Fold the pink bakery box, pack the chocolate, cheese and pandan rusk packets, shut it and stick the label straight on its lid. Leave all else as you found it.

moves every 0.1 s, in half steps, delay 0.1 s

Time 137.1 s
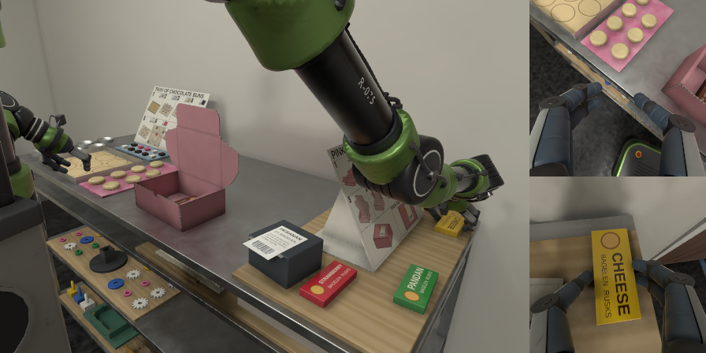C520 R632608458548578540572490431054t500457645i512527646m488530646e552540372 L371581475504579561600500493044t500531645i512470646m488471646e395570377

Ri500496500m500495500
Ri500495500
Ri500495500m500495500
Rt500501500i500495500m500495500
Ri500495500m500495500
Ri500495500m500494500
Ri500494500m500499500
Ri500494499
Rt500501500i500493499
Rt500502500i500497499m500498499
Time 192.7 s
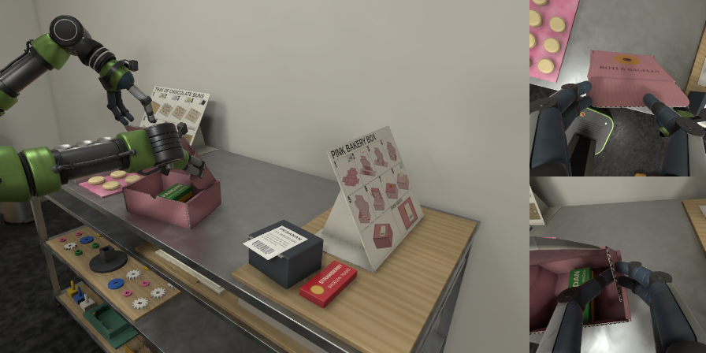C520 R457577464537556574588504453000t500490644i512503644m488507644e389539355 L416547473529591528588486454072t500545646i512456647m488456647e320539435

L459642437521494500500
L483658448522496505500
L505664457522498510500
L518666462522500514500
L528666469523500517500
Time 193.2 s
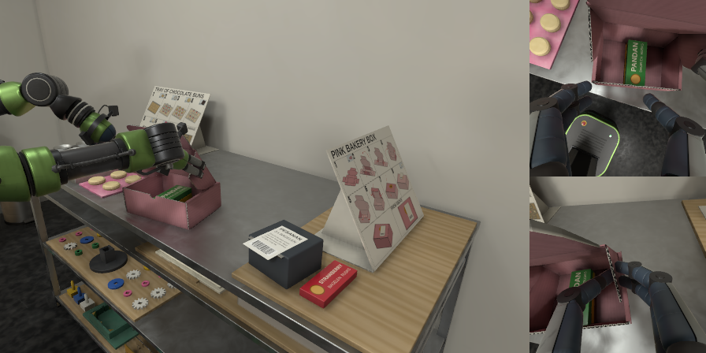C520 R457577464537556574588504453000t500490644i512503644m488507644e390539355 L410576462526586543590495456072t500545646i512456647m488456647e296539427

L533660477523500517500
L532634495516500513500
L529600513510500507500
L523560526504502502500
L514528533500506500500
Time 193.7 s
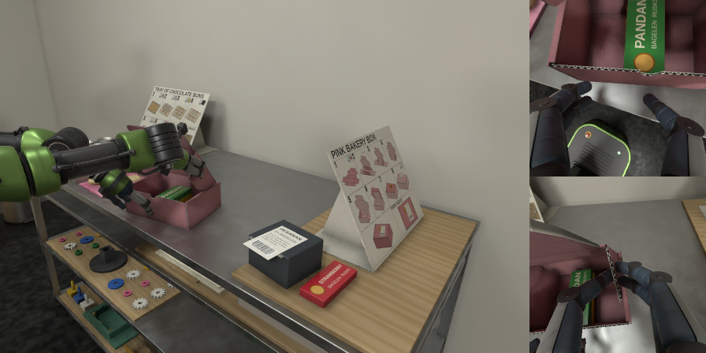C520 R457577464537556574588504453000t500490644i512503644m488507644e389539355 L417604460518582554590509457072t500545646i512456647m488456647e305540430

Rm500492496 L506510535500516500500
L503500540500524500500
L502500539500528500500
L501498537500526500500
L502498526500520500500i500501500
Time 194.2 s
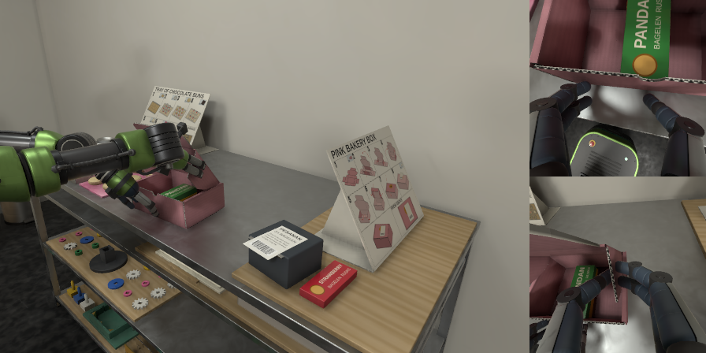C520 R457577464538556574588504452000t500490644i512504644m488505643e389539355 L418607468524582551583509446072t500545646i512455647m488456647e308540430

hold
Rm500495498 Li500502500
hold
hold
Li500503500
